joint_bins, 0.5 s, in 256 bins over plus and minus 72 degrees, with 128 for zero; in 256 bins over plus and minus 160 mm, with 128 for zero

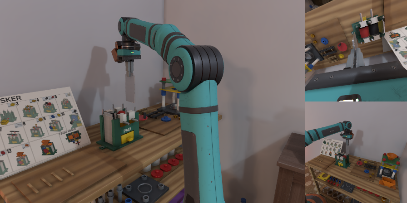R joints 21 5 74 0 100 -20, 651 -230 326, 0 0 -100, 2 100 0, 5. Base. Camera -149 453 464, 66 -70 -26, -73 -69 0

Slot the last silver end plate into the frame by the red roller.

127 125 137 128 121 125 0 128 128 128
